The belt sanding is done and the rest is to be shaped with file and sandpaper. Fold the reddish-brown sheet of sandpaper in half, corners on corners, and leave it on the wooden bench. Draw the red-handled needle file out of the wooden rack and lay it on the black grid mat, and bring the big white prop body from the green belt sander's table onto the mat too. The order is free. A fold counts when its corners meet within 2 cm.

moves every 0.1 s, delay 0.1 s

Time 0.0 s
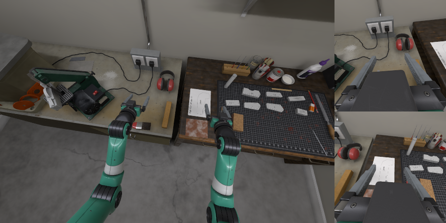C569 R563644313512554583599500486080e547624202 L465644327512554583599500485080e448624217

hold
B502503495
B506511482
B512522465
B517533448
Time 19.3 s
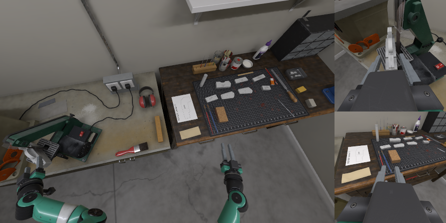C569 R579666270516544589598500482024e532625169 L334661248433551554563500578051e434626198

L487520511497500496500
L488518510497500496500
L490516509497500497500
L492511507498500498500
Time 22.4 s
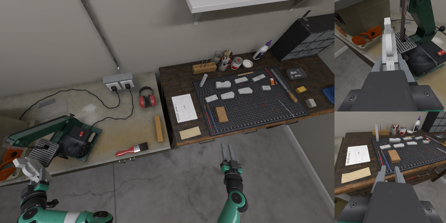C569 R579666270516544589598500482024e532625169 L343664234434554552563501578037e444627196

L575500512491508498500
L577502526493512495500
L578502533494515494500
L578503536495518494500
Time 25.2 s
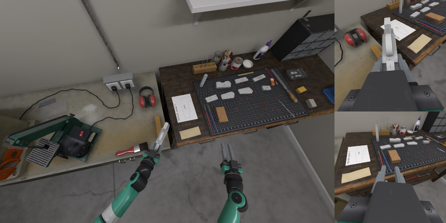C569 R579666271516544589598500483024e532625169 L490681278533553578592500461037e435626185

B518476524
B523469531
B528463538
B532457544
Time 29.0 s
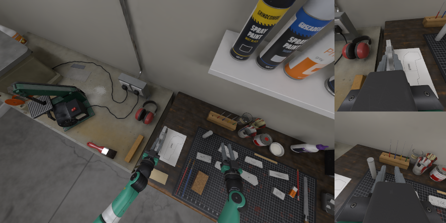C569 R577669269516544588598500482024e530629167 L489685277532554578592500462025e433629184

L500501499497495501500
L500502500497496501500
L500507500497498501500
L500515500497499501500
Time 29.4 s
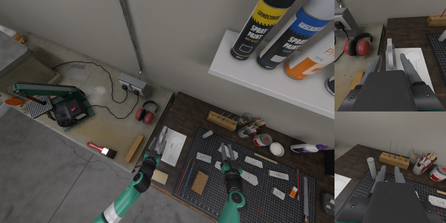C569 R577669269516544588598500482024e530629167 L488685277527557578594500467056e434630185

L500527500495500502500
L500534500494500502500
L500534500
L500529500496500501500
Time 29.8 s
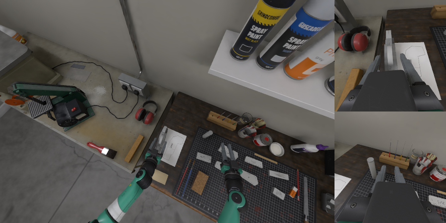C569 R577669269516544588598500482024e530629167 L489695277525562574595500467056e436630188

L500522500
L500516500
L501509499
L500504499
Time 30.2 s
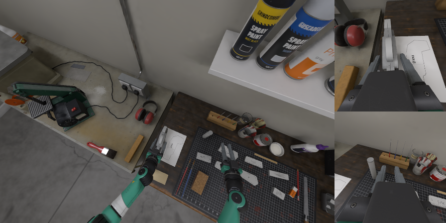C569 R577669269516544588598500482024e530629167 L488702277525564573595500467056e440630192

hold
hold
L500500500500500500460
L500500500500500500460
L500500500500500500460
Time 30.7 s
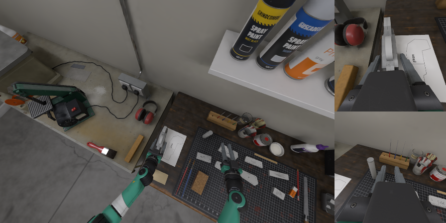C569 R577669269516544588598500482024e530629167 L488703277525564573595500467056e440630192

L500500500500500500460
L500500500500500500463
hold
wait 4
L500495500
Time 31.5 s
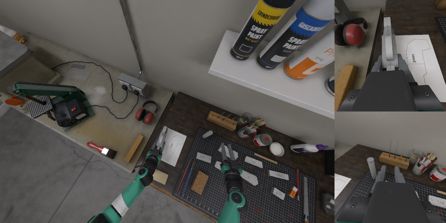C569 R577669269516544588598500482024e530629167 L488703277525564573595500467037e440630192

L500489499501500500500
L501478497503500499500
L501470494505500498500
L502468493505500498500
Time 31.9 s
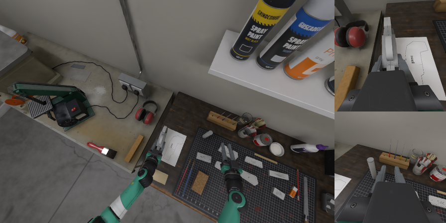C569 R577669269516544588598500482024e530629167 L489698276525563574595500467037e438630190

L501473493504500499500
L501483496503500499500
hold
hold
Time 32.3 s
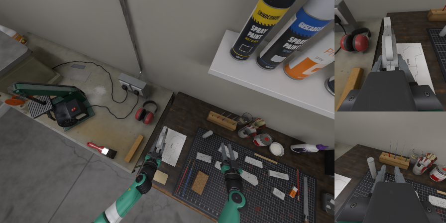C569 R577669269516544588598500482024e531629167 L489690274526559576595500467037e434630186

hold
hold
B503497503
B510489512
B517480521
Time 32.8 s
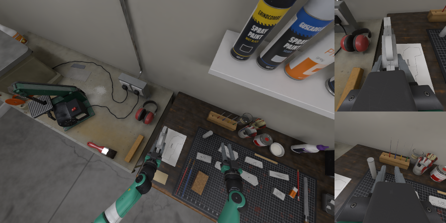C569 R580670267515544589599500483024e534629165 L491690271525559577595500469037e437630182

B519478522
B512486514
hold
hold
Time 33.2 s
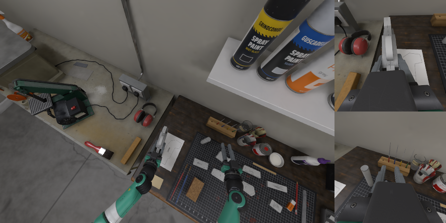C569 R579669267516544588598500482024e531629165 L491690272527559576594500467037e434630184

hold
hold
hold
R500501502 L508499490500505501500
R501503504499500500500 L516498478499511503500
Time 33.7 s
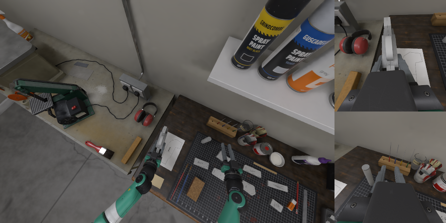C568 R581669271515544589599500483024e535628169 L492689275526559577595500468037e437629187

R501505506 L528497463498519505500
R502507508498500500500 L535496453498525506500
R502507510498500500500 L540495447499528507500
R502508510498500501500 L540495445500530507500
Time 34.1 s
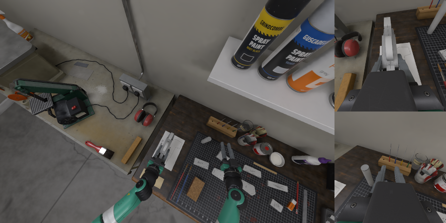C568 R581670272515545588599500483024e536629170 L501688264537562570587504451037e433628185

R501508510498500501500 L541495444500530506500
R502508510498500501500 L541495444500531505500
R502508510498500500500 L542495442500531504500
R502508510498500500500 L544495441501531503500
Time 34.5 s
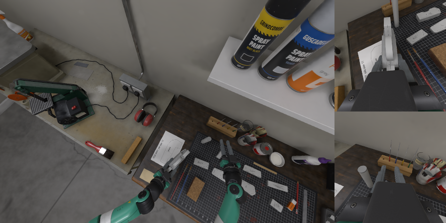C568 R582673276515547587599500483024e539629173 L515686245553566553563511423037e429628188

R502508509498500500500 L546495439500531501500
R502508509498500500500 L549496437500531500500
R502508509498500501500 L552498435499531499500
R502508510497500501500 L555500433498530499500
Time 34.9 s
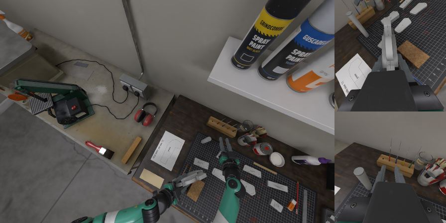C568 R582676280515549586599500483024e542630177 L531685224568567531530513406037e431629192

R502508510 L558502434496529498500
R501508510498500500500 L559504435494528497500
R501508510498500500500 L560509437492528497500
R502508509 L558513442491526497500
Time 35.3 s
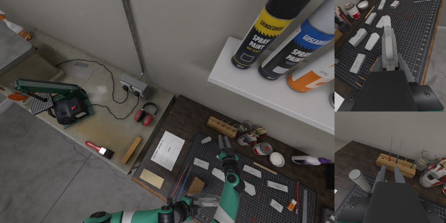C568 R583679283515551584598500483024e544630181 L552686200575566503496510401037e446630195

R502508510498500501500 L546522458492519498500
R502508509498500501500 L529529476495512500500
R501508510498500501500 L512532491
R501508509498500500500 L504528499500502502500
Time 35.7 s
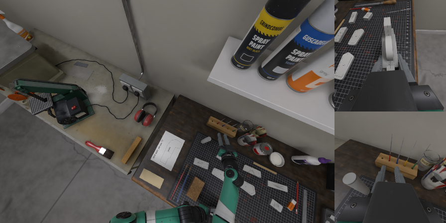C568 R583682287515554583598500482024e546630185 L569693184574563478470501404037e468626196

R501506508498500500500 L501520501
R501505506 L500513502
hold
hold
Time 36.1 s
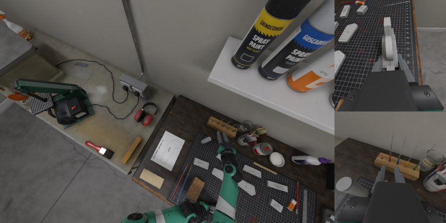C568 R584685290515555582598500482024e548629188 L570701183573564476469500405037e477623196

hold
hold
R500502504499500500500 L500502500500499500525
R501505507498500500500
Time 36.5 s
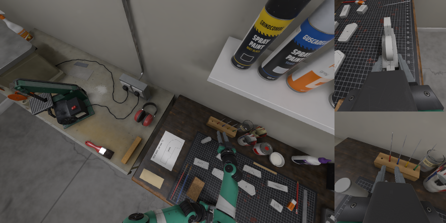C568 R584685290515556582598500482024e548629189 L570702183573564476469500405037e478623197

R502508512497500501500 L500502500500500501500
R503510515496500501500 L499500500
R503511517496500501500 L495493502
R502512518496500501500 L487486504
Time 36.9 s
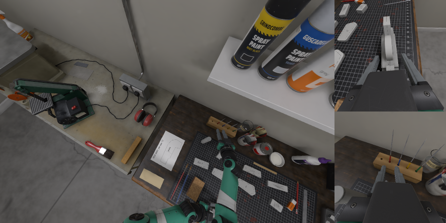C568 R585688295514559580598500482024e551629193 L570702183573564476469500405062e478623197

R502512517496500501500 L477475508499500499500
R502510517496500500500 L470467511499500497500
R503507515497500500500 L467461512498500493500
R502505512 L466461510497500490500
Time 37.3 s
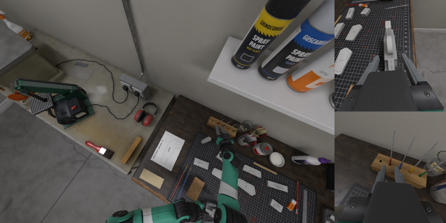C568 R585692301514562577598500483024e554626202 L562693186574563476469500405062e463628197

R502504510 L465463510496500489500
R501503509499500500500 L463466511496500490500
R502502509 L460471513497500493500
R502501509498500500500 L458476513499500495500
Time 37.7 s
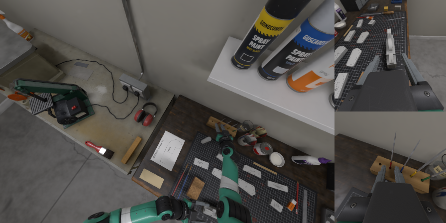C568 R586693305513563576599500483024e556624208 L548680191581553474469500405062e444630195

R502501508 L463483511
R501501506 L471488509500500498500
R501501503 L484493505
hold
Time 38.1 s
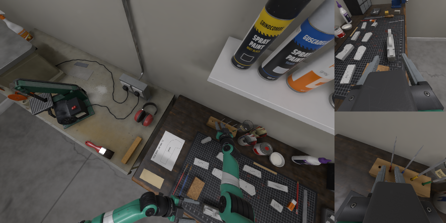C568 R586693307513564575599500483024e558622212 L536674194582551474469500405062e431628189

hold
hold
R500500500500500500476
hold
hold
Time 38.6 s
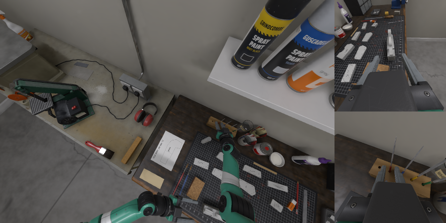C568 R586693308513564575599500483023e558622213 L535673195582550474469500405062e430628188

hold
hold
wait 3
R500496500
R500492500
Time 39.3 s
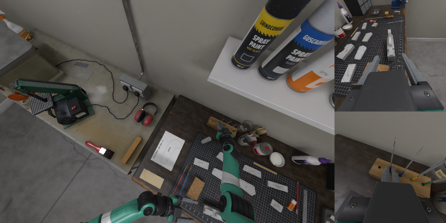C568 R587693308513564575599500483004e558622213 L535673195582550474469500405062e430628188

R500486500
R500482500
R500479499
R500479497501500500500
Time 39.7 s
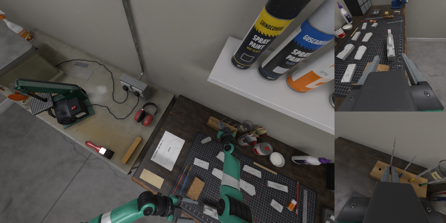C568 R587687308513564575599500483004e556624209 L535673195582550474469500405062e430628188

R498481489504500500500
R496483481507500499500
R494485472510500498500
R494486470511500498500
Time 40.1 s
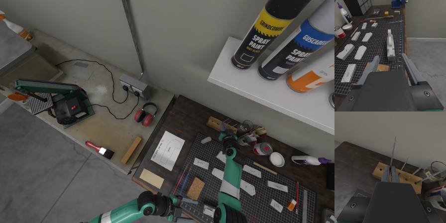C568 R586681303514561578598500483004e554626203 L535673195582550474469500405062e430628188

R495489473510500498500
R497491479508500499500
R498495488505500499500
hold
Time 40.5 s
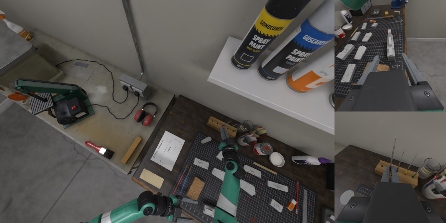C568 R584678294515551585598500483004e549629190 L535673195582550474469500405062e430628188

hold
R500500500
hold
R501500498500500499500
R505502486497499495500
R510503471493498489500
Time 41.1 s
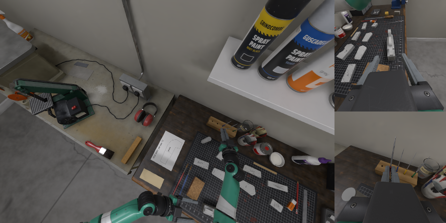C568 R584677293515550585598500483004e548630188 L535673195582550474469500405062e430628188

R516506451487496482500
R522508435482496477500
R526509425478495475500
R528509422475495474500
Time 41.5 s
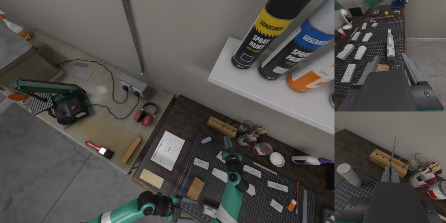C568 R589679278522557579597479488004e543630179 L535673195582550474469500405062e430628188

R529508422473495475500
R529508421472495476500
R530507420470495477500
R531506420468495478500
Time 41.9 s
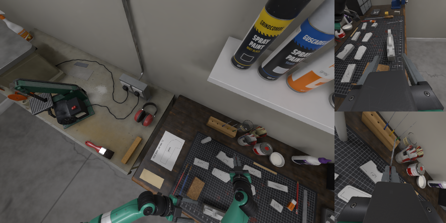C568 R599682250537570561586449506004e534628171 L535673195582550473469500405062e430628188

R531505420466495480500
R532505419465494482500
R531505418463494484500
R531505418462493485500
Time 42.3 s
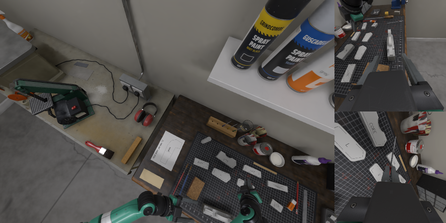C568 R612684219554578532568438539004e525627172 L535673195582550474469500405062e430628188

R530505420460493488500
R529506422459492491500
R528508428458491494500
R526512435458490497500
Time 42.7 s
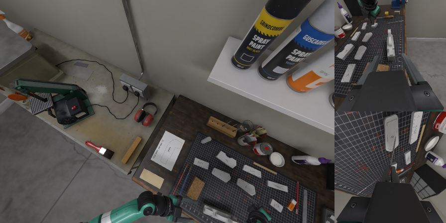C568 R621686194563578504555452568004e525627176 L535673195582550474469500405062e430628188

R524518447460488500500
R522523460465487503500
R518529475477490505500
R514533487490495505500
